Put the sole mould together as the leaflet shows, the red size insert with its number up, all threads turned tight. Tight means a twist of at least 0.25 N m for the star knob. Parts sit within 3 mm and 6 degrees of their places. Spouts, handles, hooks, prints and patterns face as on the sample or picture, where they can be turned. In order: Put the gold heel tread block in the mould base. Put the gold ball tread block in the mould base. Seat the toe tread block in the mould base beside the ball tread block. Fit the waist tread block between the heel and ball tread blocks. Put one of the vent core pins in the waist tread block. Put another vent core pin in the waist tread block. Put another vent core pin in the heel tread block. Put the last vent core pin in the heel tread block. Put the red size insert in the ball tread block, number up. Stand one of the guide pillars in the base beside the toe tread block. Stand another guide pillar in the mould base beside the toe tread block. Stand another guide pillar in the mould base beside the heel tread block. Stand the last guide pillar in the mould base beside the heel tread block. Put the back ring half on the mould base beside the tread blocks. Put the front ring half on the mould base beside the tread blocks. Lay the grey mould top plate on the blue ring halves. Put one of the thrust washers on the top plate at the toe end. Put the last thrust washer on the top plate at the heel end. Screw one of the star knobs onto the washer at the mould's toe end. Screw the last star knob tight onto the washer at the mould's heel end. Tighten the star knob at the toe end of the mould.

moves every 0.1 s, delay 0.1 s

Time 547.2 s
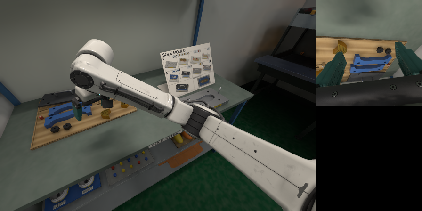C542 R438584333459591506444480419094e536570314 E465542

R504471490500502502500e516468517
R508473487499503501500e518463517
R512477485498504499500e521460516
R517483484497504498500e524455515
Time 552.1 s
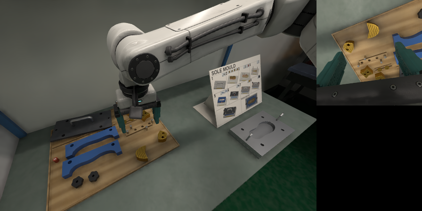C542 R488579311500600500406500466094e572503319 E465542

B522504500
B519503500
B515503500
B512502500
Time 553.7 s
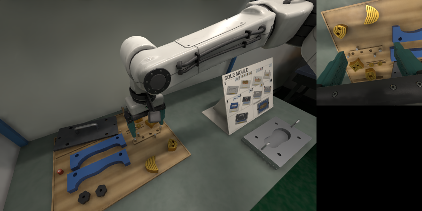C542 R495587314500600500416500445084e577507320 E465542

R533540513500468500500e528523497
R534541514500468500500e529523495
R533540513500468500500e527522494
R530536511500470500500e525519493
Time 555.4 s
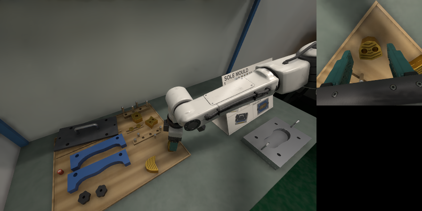C542 R519624324500600500486500401065e598530316 E465542

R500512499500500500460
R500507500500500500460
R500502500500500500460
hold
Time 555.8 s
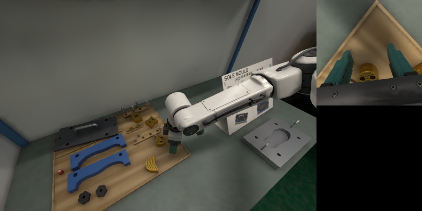C542 R519628323500600500486500401065e597534317 E465542

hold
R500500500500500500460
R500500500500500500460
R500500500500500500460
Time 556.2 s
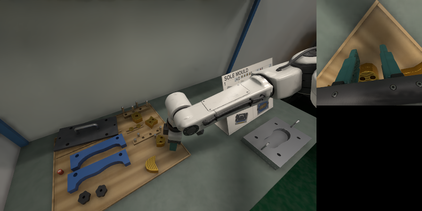C542 R519628324500600500486500401035e597534317 E465542

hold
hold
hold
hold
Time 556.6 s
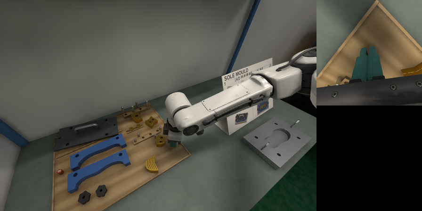C542 R519628324500600500486500401000e597534317 E465542

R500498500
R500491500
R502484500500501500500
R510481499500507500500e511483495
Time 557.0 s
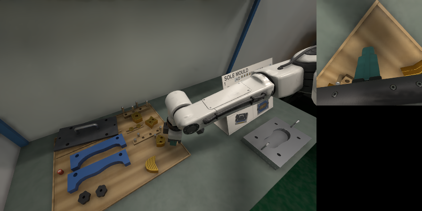C542 R519626324500600500486500401000e597533317 E465542

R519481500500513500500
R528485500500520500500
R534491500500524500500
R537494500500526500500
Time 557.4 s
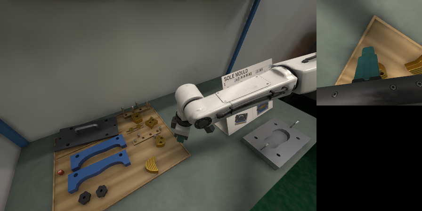C542 R528620324500600500464500407000e605528313 E465542

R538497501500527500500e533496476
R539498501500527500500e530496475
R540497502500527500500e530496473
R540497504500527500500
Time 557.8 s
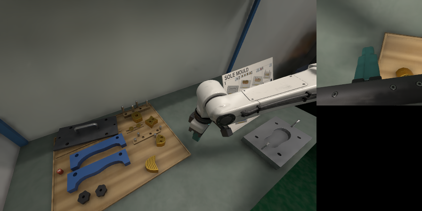C542 R545617324500600500430500428000e619525302 E465542

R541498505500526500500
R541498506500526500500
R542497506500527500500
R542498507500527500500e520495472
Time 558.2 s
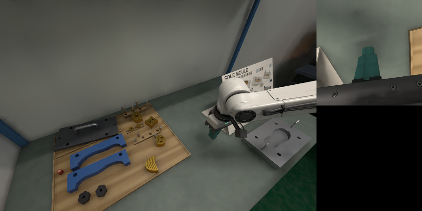C542 R563616326500600500408500461000e631525290 E465542

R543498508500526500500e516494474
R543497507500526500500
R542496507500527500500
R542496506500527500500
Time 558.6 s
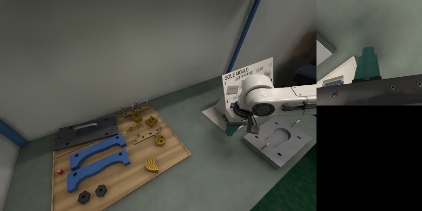C542 R581615330499600500400499501000e639522278 E465542

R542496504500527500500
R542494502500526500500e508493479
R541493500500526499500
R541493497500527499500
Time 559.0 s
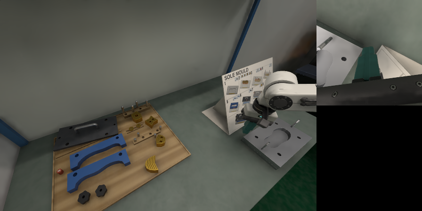C542 R601613331500600500410500544000e645520265 E465542

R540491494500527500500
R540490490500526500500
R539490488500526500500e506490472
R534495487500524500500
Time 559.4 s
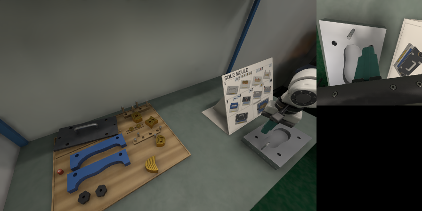C542 R617609328500600500431500572000e648519256 E465542

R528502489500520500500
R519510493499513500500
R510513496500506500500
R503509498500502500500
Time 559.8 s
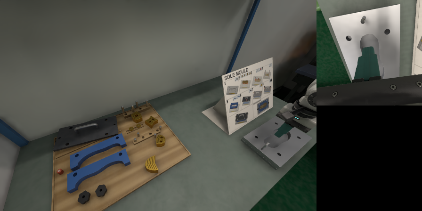C542 R627611324500600500452500588000e649518248 E465542

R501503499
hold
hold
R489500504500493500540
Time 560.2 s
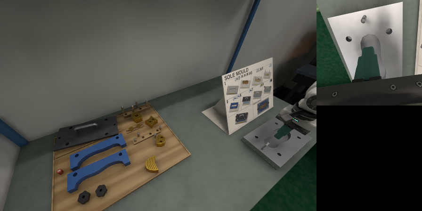C542 R628613324500600500453500588000e650520248 E465542

R477501508500485500540
R463502512500477500540e494500526
R452502515500470500540
R444502516500466500540
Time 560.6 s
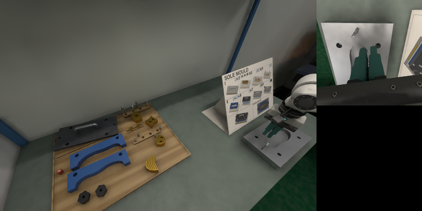C542 R616613328500600500432500573012e649520254 E465542

R441502514500464500540
R440502510500464500539e485502539
R439502505500465500500e482501539
R439503501500466500500e480503539
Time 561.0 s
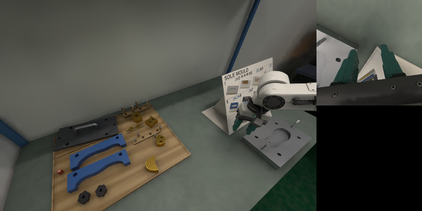C542 R590614333500600500404500528048e643522271 E465542

R439503497500466500500e478505538
R439502494500466500500e475504538
R439503493500467501500e470505539
R439502494500467501500
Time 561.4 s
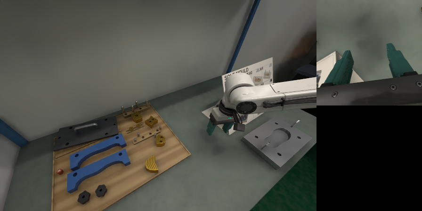C542 R564615331501600500403500477064e633524288 E465542

R439503494500466500500
R438503495500466500500
R438502496500466501500e452503537
R439502497500465501500
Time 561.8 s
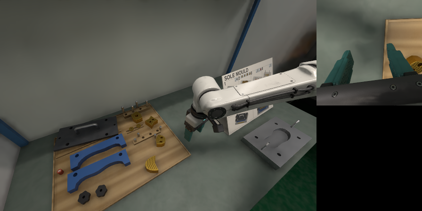C542 R537617329500600500426500433064e617527305 E465542

R441503499500465500500
R446503500500468500500
R454501500500473500500
R468500501500481501500
